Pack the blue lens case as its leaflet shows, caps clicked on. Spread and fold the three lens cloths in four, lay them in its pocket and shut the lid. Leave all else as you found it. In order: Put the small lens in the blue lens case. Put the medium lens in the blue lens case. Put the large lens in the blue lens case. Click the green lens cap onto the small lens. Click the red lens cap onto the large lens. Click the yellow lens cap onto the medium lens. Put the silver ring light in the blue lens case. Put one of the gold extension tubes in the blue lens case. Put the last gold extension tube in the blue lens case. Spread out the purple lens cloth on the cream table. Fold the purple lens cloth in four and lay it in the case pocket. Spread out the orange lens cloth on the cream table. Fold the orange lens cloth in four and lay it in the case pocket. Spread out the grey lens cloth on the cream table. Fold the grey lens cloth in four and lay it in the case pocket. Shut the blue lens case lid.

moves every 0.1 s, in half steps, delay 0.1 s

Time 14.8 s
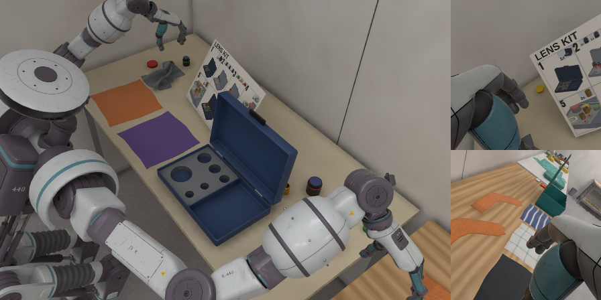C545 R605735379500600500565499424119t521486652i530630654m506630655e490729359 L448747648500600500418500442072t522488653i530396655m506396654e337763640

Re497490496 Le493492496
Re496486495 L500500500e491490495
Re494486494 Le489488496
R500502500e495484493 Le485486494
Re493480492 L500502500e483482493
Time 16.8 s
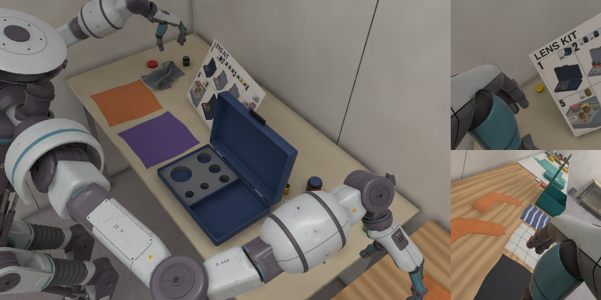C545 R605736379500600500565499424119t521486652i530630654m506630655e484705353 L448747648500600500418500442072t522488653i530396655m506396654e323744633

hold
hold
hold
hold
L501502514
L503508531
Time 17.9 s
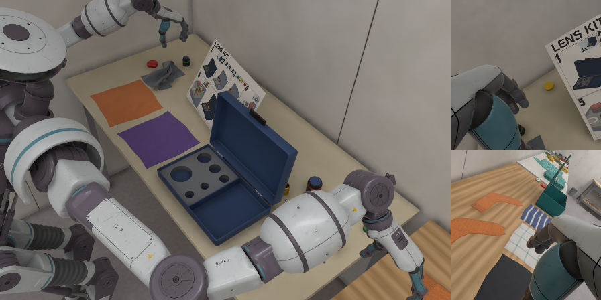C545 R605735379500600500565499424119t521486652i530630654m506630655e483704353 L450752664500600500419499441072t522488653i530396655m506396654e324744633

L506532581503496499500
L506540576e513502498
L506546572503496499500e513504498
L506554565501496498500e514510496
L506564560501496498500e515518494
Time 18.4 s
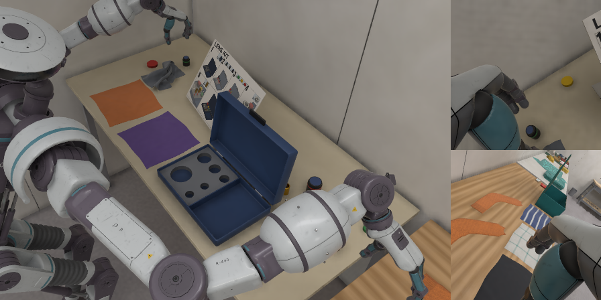C545 R605735379500600500565499424119t521486652i530630654m506630655e483704353 L451763685500600500421499439072t522488653i530396655m506396654e328745632

L507566558503496499500e516518495
L506568556503496499500
L506560547503496499500
L506548540
L504536530
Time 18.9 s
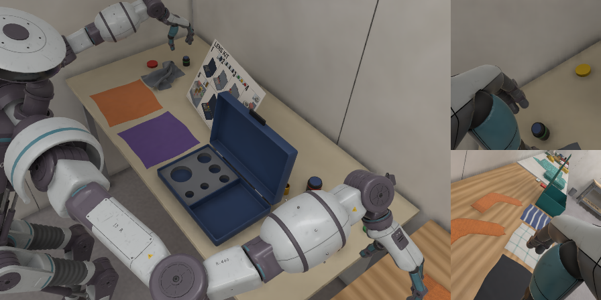C545 R605735379501600500565499424119t521486652i530630654m506630655e483704353 L453779699500600499423500436072t522488653i530396655m506396654e333749631

L503524520
L501512510500498500500
L500504504
hold
hold
L502506501t500498500i500501500m500502500
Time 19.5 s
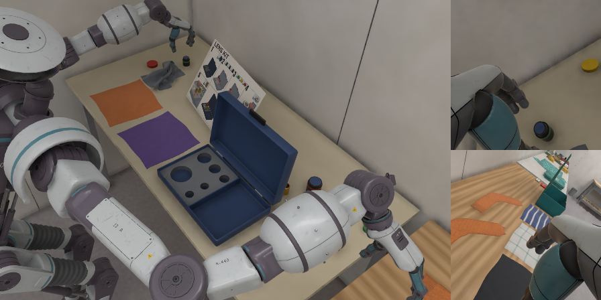C545 R605735379500600500565499424119t521486652i530630654m506630655e483704353 L454784703500600499423500436072t522488653i530396655m506396654e336750630

L507516504t500495500i500504500m500505500
L511526504t500495500
L515532506t500496500i500504500m500504500
L517538507t500493500i500504500
L517542507t499500500i500501500
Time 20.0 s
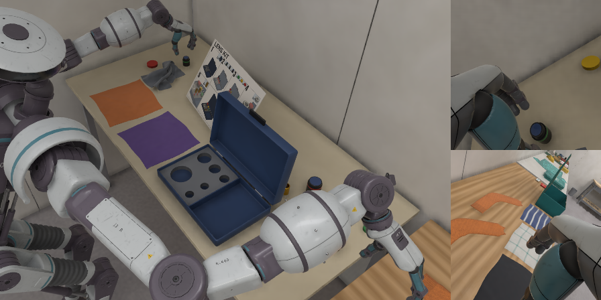C545 R605735379500600500565499424119t521486652i530630654m506630655e483704353 L456790704500600499423500436062t522483653i530401655m506401655e339752629

L511544506503500499500t500497500i500503500m500502500
L505544503t500502500i500499500m500501500
L502540501m499500500
L500532500i500499500m500499500
L500524500
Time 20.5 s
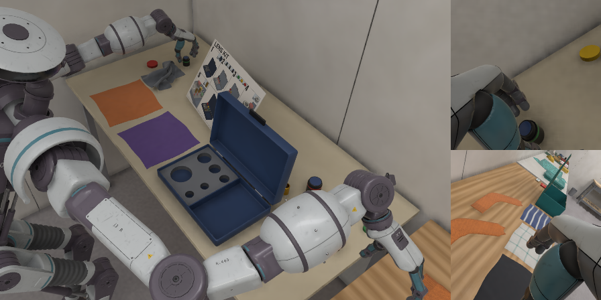C545 R605735379500600500565499424119t521486652i530630654m506630655e483704353 L459801705500600500423500436060t521482653i530402655m506402655e342756627

L500518500e500500500
L500510500
hold
hold
hold
Lt500498500i500502500m500502500
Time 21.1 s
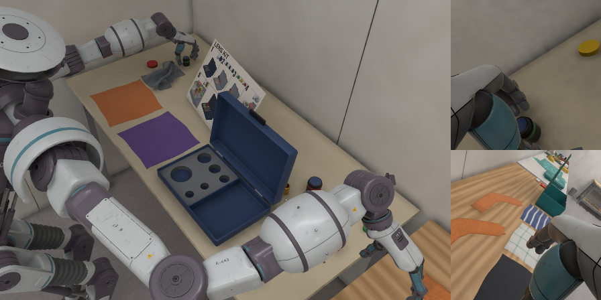C545 R605735379500600500565499424119t521486652i530630654m506630655e483704353 L459804705500600500423500436060t521482653i530402655m506402655e342757627

Lt500495500i500506500m500505500
Lt500495500m500505500
Lt500495500i500506500m500505500
Lt500496500i500506500m500505500
Lt500496500i500506500m500505500
Lt500496500i500506500m500505500
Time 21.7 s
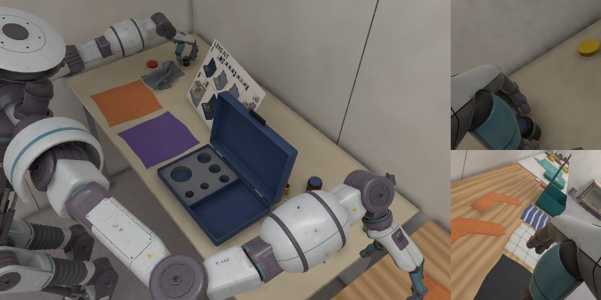C545 R605735379500600500565499424119t521486652i530630654m506630655e483704353 L459804705500600500423500436048t522477653i530409655m506408655e342757627

Lt500496500i500506500m500505500
Lt500496500i500506500m500505500
Lt500496500i500507500m500505500
Lt500495500i500507500m500505500
Lt499499500i500502500m500505500
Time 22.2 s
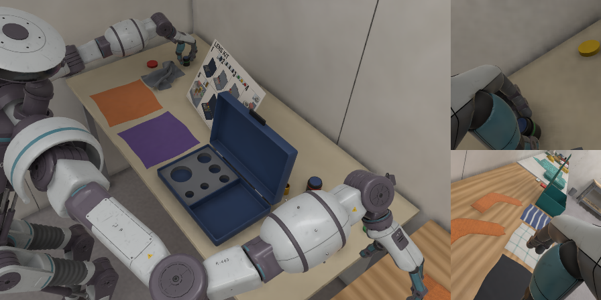C545 R605735379500600500565499424119t521486652i530630654m506630655e483704353 L459804705500600500423500436033t522471653i530419655m506417655e342757627

Li500501499m500505500
Lt500495499i500506498m500501499
Lt501488498i500509498m500501499
Lt501485497i500510498m500502499
Lm500503499
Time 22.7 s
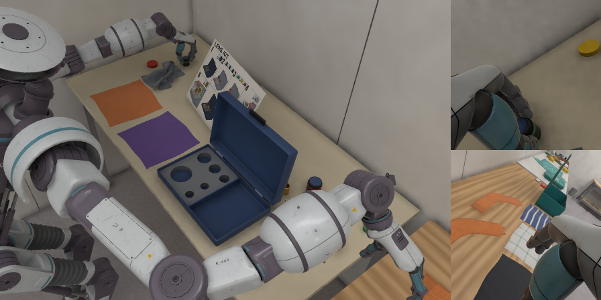C545 R605735379500600500565499424119t521486652i530630654m506630655e483704353 L459804705500600500423500436029t521470654i530422655m506420654e342757627

Lt501486497i500510497m500504498
hold
Rt500501501i500499501m500498500 L500498500t502486497i499511497
R500504504500498500500t500505501i500495501m500495500 L500484500t502485497m500504499
R498508508500494500500t500508501i500492501m500492500 L500464500
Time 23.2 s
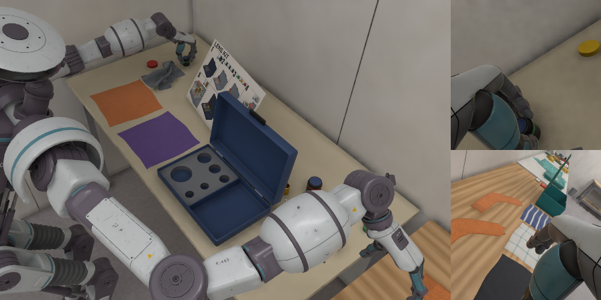C545 R605735379500600500565499424119t521486652i530629654m506630654e483704353 L459804705500600500423500436027t521469653i530423655m506420654e342757627

R497510514500490500500t500511501i500491500m500490500 L501440498
R497514519500488500500t500511501i500495499m500489500 L503424495t502483496i500512496
R496516523500486500500i500497498m500489500 L501418485t502482495i500513496m501505498
R496520523500484500500i500496499m500490500 L500428470499502502500
R496518525500482500500t500502498i500493499m500495500 L500444450499506502500
